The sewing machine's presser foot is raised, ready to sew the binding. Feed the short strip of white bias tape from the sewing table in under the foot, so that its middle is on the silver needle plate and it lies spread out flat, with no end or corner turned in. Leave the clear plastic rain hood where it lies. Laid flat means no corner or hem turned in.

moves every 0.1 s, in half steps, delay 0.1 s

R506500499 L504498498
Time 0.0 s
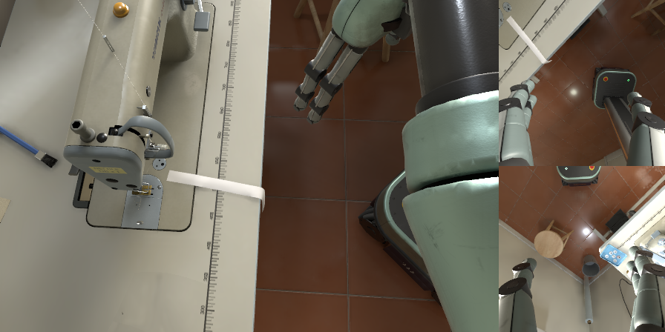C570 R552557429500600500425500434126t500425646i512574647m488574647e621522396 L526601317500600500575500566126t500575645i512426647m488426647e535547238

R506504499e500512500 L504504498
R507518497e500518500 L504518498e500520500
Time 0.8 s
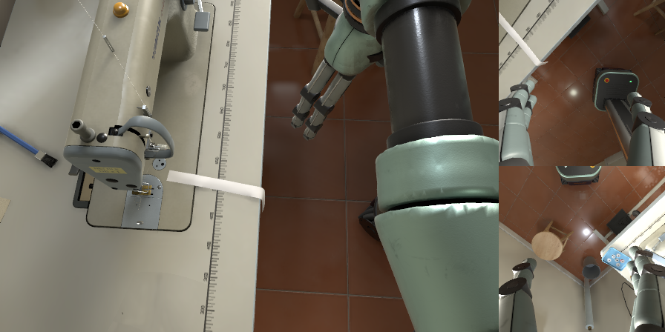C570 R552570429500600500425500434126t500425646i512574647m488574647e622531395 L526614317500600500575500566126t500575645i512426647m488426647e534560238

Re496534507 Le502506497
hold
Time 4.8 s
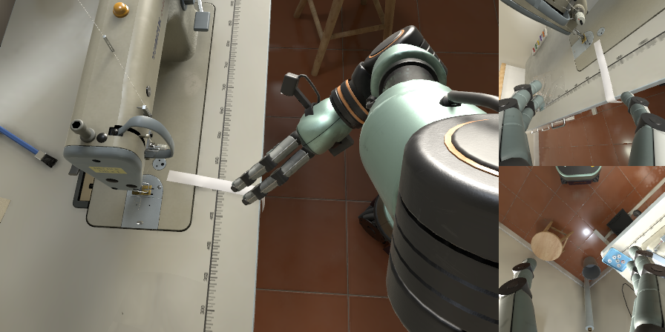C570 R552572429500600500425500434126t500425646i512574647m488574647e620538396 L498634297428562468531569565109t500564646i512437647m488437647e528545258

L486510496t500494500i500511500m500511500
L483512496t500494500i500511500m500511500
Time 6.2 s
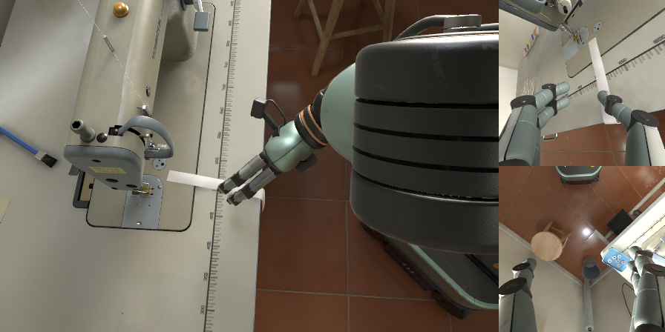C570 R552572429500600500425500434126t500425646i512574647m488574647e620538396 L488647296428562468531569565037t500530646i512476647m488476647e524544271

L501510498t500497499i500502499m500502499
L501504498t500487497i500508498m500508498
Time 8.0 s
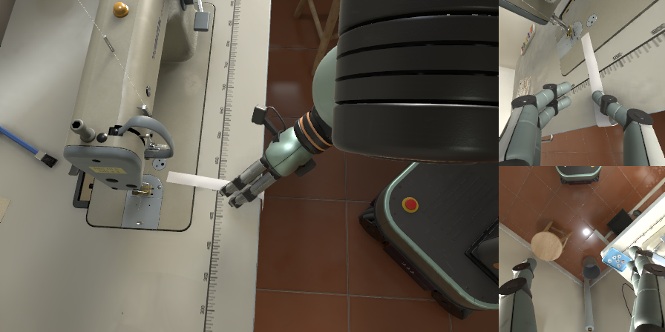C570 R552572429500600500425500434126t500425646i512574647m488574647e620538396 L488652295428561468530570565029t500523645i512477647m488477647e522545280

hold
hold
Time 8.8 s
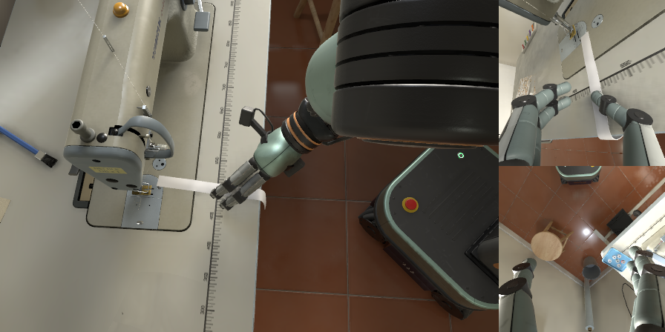C570 R552572429500600500425500434126t500425646i512574647m488574647e620538396 L483653295429561464527570566027t500521644i512477647m488477647e522545282

L458500494500488500500t500506502
L463498494500490500500t500507502
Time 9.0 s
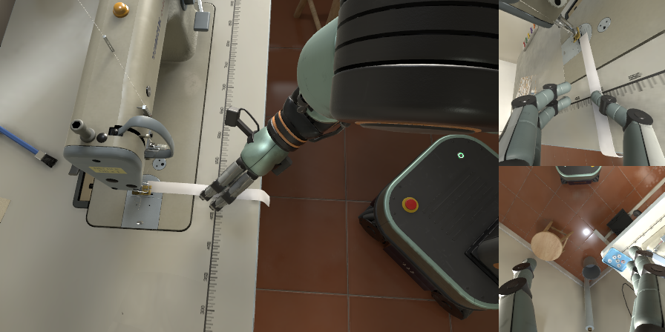C570 R552572429500600500425500434126t500425646i512574647m488574647e620538396 L479653294431561461524570567027t500521644i512477647m488477647e522544284

L472500496500492500500
L483498496500494500500t500507502
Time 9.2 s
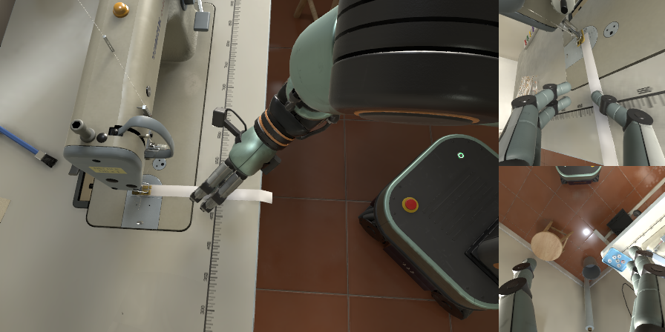C570 R552572429500600500425500434126t500425646i512574647m488574647e620538396 L475653294432561459522570568028t500522645i512477647m488477647e522544285

L497486498
L511474498t500507502
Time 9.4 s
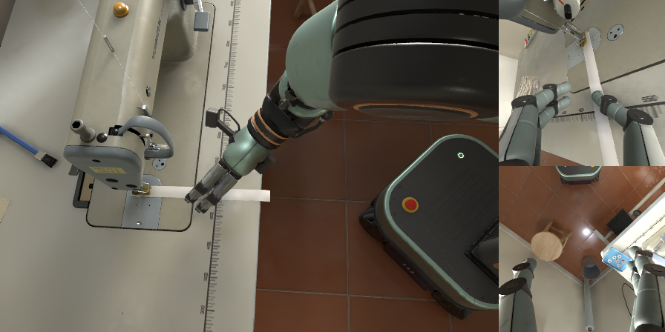C570 R552572429500600500425500434126t500425646i512574647m488574647e620538396 L474652294433561458520570569030t500524645i512477647m488477647e522544286

L545474497500496500500
L578480494500494500500t500498499
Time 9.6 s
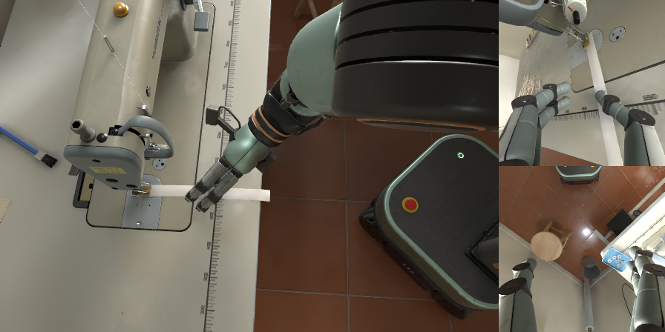C570 R552572429500600500425500434126t500425646i512574647m488574647e620538396 L475650293434561457520570569035t500528647i512477647m488477647e523543284

L597492495499494502500t500496499
L595504494499494502500
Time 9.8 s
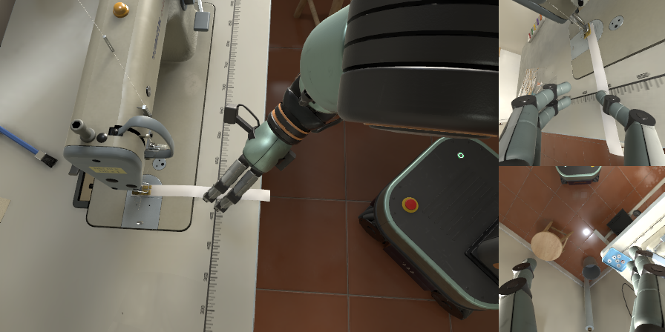C570 R552572429500600500425500434126t500425646i512574647m488574647e620538396 L484648293435562456519569569034t500528646i512477647m488477647e523541282

L561506495
Lt500498500
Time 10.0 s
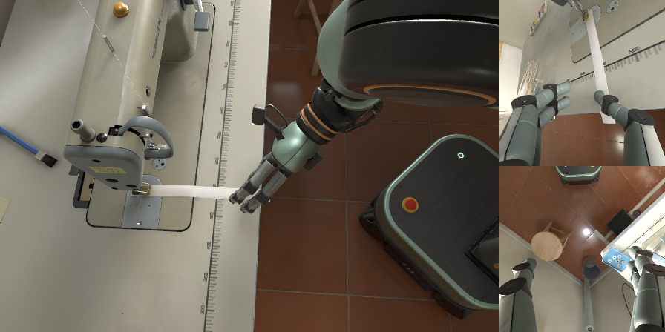C570 R552572429500600500425500434126t500425646i512574647m488574647e620538396 L494649292435561455517570569032t500525646i512477647m488477647e523541287

hold
hold
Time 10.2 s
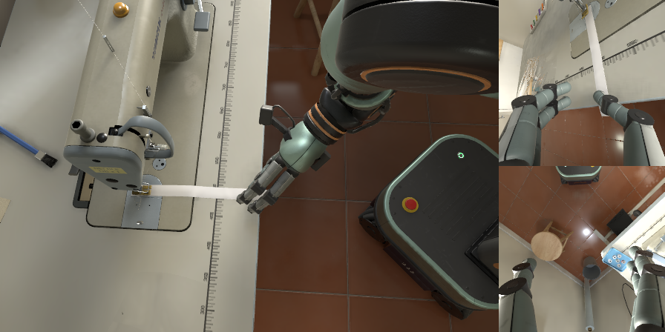C570 R552572429500600500425500434126t500425646i512574647m488574647e620538396 L495650292435561454517570569031t500525646i512477647m488477647e523541289

L506504502501498498500
L509510504
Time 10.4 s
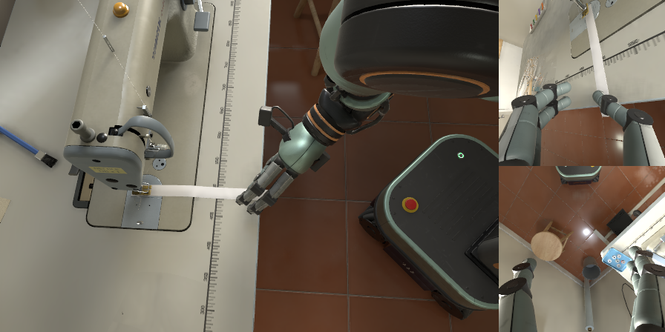C570 R552572428500600500425500434126t500425646i512574647m488574647e620538396 L495650292436561454517570570030t500524646i512477647m488477647e524541289

L509514504
L504514501
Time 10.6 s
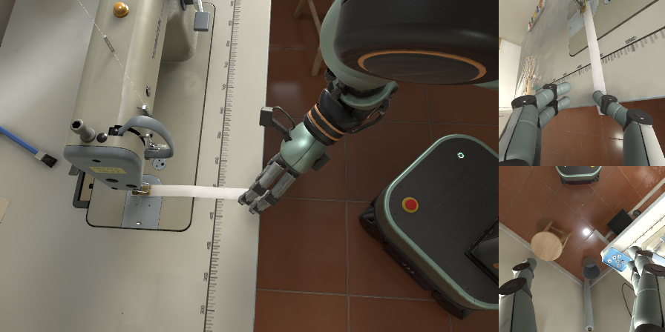C570 R552572429500600500425500434126t500425646i512574647m488574647e620538396 L496651293436562454517570570030t500524646i512477647m488477647e524541291

L496506499
L487502498t500502500
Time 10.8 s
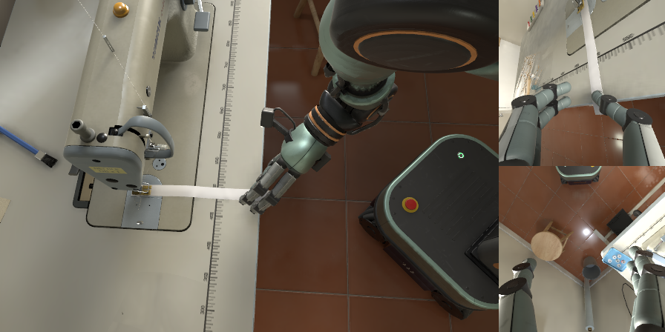C570 R552572429500600500425500434126t500425646i512574647m488574647e620538396 L496653293436562454517570570028t500522645i512477647m488477647e523542294

L477500499500502500500
L469500499t500504501
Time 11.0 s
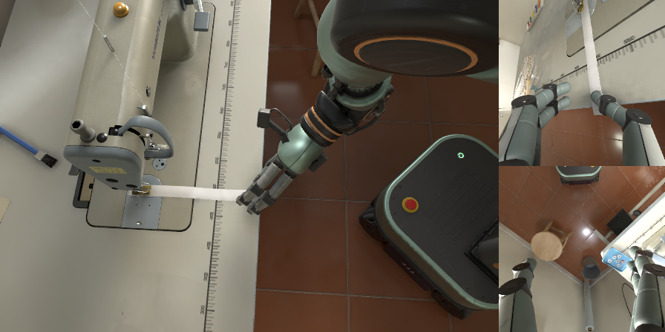C570 R552572429500600500425500434126t500425646i512574647m488574647e620538396 L494653293436562454517570570027t500521645i512477647m488477647e523542293

L462498499500504500500t500505501
L460498499
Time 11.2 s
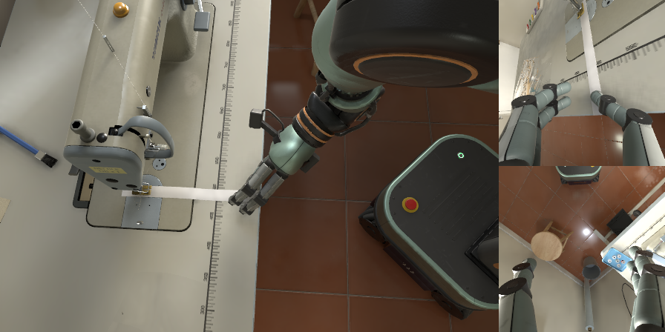C570 R552572429500600500425500434126t500425646i512574647m488574647e620538396 L489653293435562455518570569027t500521645i512477647m488477647e523543290

L458500498500502500500t500506501
L458500498500504500500
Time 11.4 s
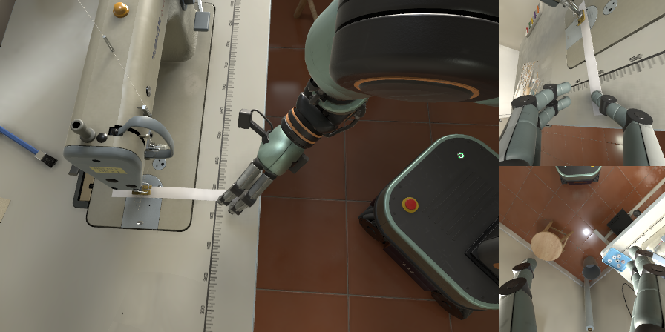C570 R552572429500600500425500434126t500425646i512574647m488574647e620538396 L486653293435562455519570569028t500522645i512477647m488477647e523543289

L461500501t500507502
L465500498
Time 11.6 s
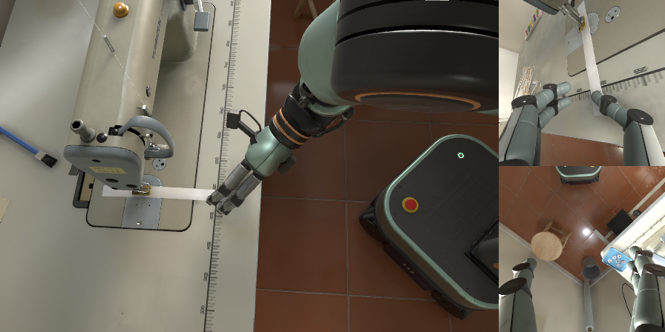C570 R552572429500600500425500434126t500425646i512574647m488574647e620538396 L481653293435562456520570569028t500522644i512477647m488477647e523543287

L472500498500502500500t500507502
L479500498t500507502
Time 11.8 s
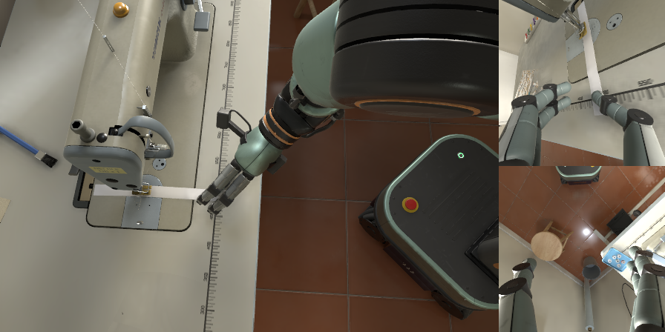C570 R552572429500600500425500434126t500425646i512574647m488574647e620538396 L478653293435562456520570569028t500522645i512477647m488477647e522544286

Lt500507502
Lt500508502
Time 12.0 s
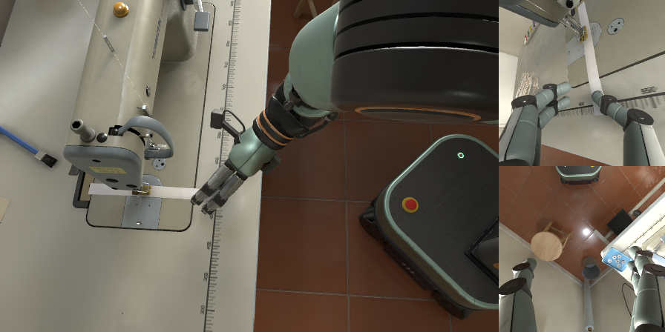C570 R552572429500600500425500434126t500425646i512574647m488574647e620538396 L476653293434562457520570569029t500523645i512477647m488477647e522544286

L501502498
hold
L501500498
L501490498t500509502
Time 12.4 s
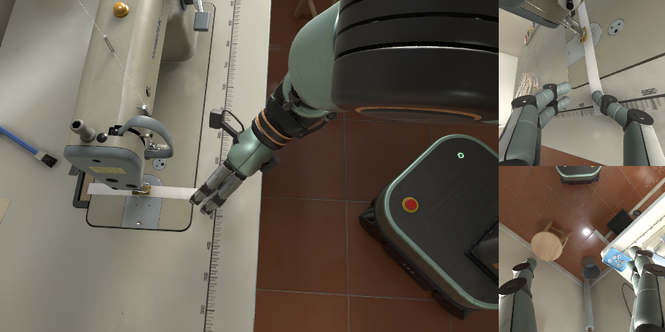C570 R552572429500600500425500434126t500425646i512574647m488574647e620538396 L476653293434562457520569569029t500523645i512477647m488477647e522544286

L507474497t500513502i500496500m500496500
L521454497t500521500i500488500m500488500
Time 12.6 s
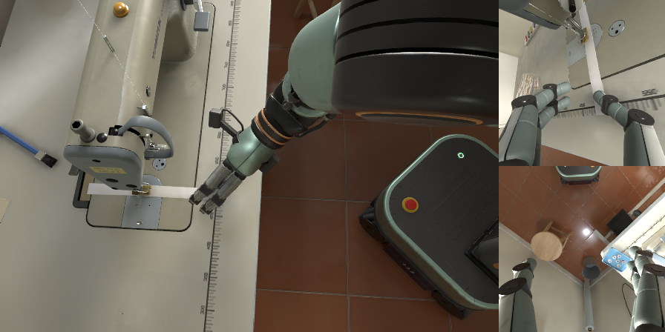C570 R552572429500600500425500434126t500425646i512574647m488574647e620538396 L476651293434562457520569569033t500527646i512477647m488477647e522544285

L538438497t500504500i500496500m500496500
L558428496t500504499i500490500m500490500
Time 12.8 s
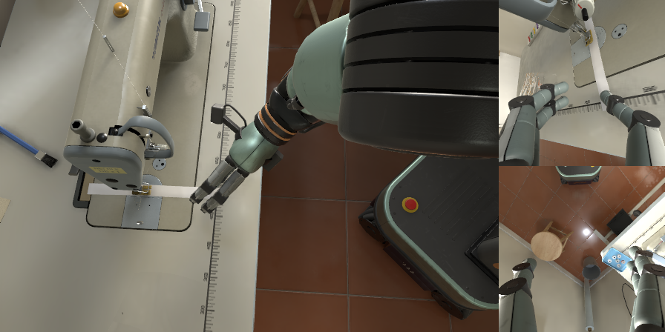C570 R551572429500600500425500434126t500425646i512574647m488574647e620538396 L478646293434562457520569569050t500538647i512471647m488471647e523542280

L574428494t500507499i500485500m500485500
L584434493t500517499i500477500m500477500
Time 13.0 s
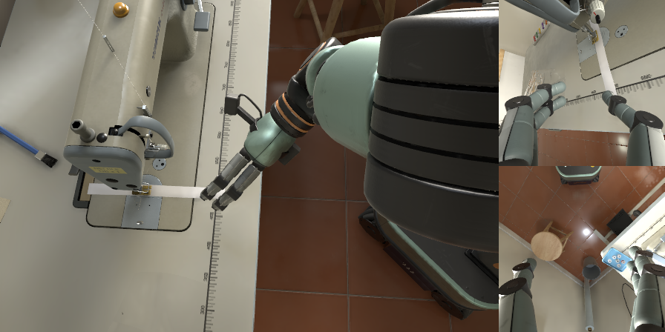C570 R552572429500600500425500434126t500425646i512574647m488574647e620538396 L485639293434562457521569569053t500538646i512468647m488468647e525540270

L584444493
L571458494
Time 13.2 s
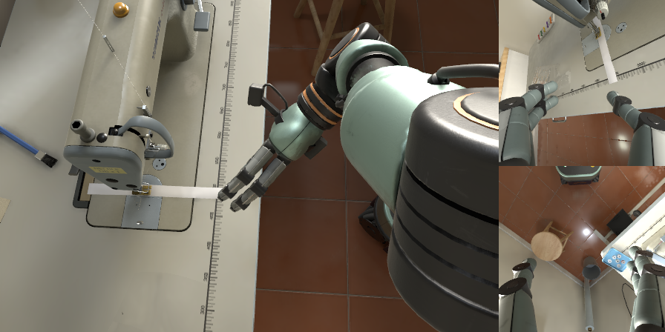C570 R552572429500600500425500434126t500425646i512574647m488574647e621538396 L493633292434562458521569569077t500548646i512454647m488454647e527542260

L552470494
L528484494t500501500
